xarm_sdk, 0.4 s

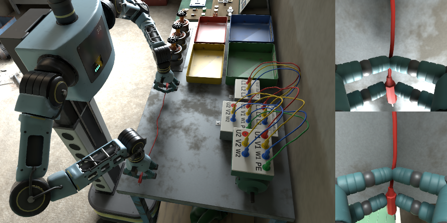R 274 -232 21, 0 0 -100, 100 0 0, 0, tips 19 -5 109, 19 8 109, -19 12 108, -19 -12 108. L 270 223 21, 0 0 -100, -100 -1 0, 0, tips 19 5 109, 19 -8 109, -19 -13 108, -19 11 108. Base. Camera 539 -645 894, -20 63 -75, 97 20 -9
right.set_servo_cartesian([274.1, -232.3, 21.2, -180.0, -0.1, 90.3])
right.set_gripper_position(0)
right.move_thumb(18.6, -4.7, 109.1)
right.move_index(18.6, 8.0, 108.9)
right.move_middle(-18.6, 11.8, 108.0)
right.move_ring(-18.6, -11.8, 108.3)
left.set_servo_cartesian([270.3, 222.8, 21.4, -180.0, 0.0, -89.4])
left.set_gripper_position(0)
left.move_thumb(18.6, 4.8, 108.5)
left.move_index(18.6, -8.2, 108.6)
left.move_middle(-18.6, -12.5, 108.2)
left.move_ring(-18.6, 11.3, 107.9)
base.move(0.0, 0.0, 0.0)

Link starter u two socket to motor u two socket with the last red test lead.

right.set_servo_cartesian([294.9, -231.8, 61.6, -182.2, -2.4, 87.6])
right.move_thumb(18.6, 4.3, 101.1)
right.move_index(18.6, -7.0, 97.0)
right.move_middle(-18.6, -2.2, 98.0)
right.move_ring(-18.6, 2.2, 97.3)
left.set_servo_cartesian([284.4, 216.7, 41.1, -177.7, -3.1, -87.3])
left.move_thumb(18.6, -4.2, 100.5)
left.move_index(18.6, 5.8, 96.6)
left.move_middle(-18.6, 1.5, 97.2)
left.move_ring(-18.6, -1.7, 96.9)
base.move(-0.1, 0.0, 0.0)
